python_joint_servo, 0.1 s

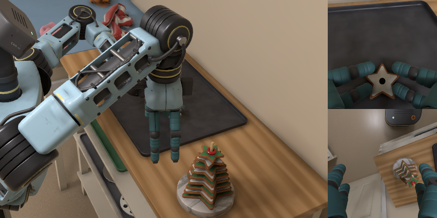R joints -17 145 50 75 140 -115 -60, 398 -258 370, 0 0 -100, 0 100 0, 112, tips 19 -66 131, 19 66 131, -19 66 131, -19 -66 131. L joints 108 64 -121 127 -143 66 1, 536 264 16, 73 15 -67, 20 -98 0, 20, tips 19 20 107, 19 -16 106, -19 -22 108, -19 22 109. Torso joints 553. Base. Camera 310 -882 912, 12 78 -61, 99 -12 4
right.servo_j([-0.296, 2.532, 0.865, 1.305, 2.451, -2.009, -1.048])
right.gripper.move(0.112)
right.move_thumb(0.019, -0.066, 0.131)
right.move_index(0.019, 0.066, 0.131)
right.move_middle(-0.019, 0.066, 0.131)
right.move_ring(-0.019, -0.066, 0.131)
left.servo_j([1.889, 1.123, -2.114, 2.220, -2.501, 1.158, 0.023])
left.gripper.move(0.020)
left.move_thumb(0.019, 0.020, 0.107)
left.move_index(0.019, -0.016, 0.106)
left.move_middle(-0.019, -0.022, 0.108)
left.move_ring(-0.019, 0.022, 0.109)
torso.move(0.553)
base.move(0.000, 0.000, 0.000)

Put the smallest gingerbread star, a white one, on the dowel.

left.servo_j([1.897, 1.126, -2.109, 2.224, -2.491, 1.163, 0.016])
left.gripper.move(0.019)
left.move_thumb(0.019, 0.019, 0.107)
left.move_middle(-0.019, -0.016, 0.105)
left.move_ring(-0.019, 0.016, 0.105)
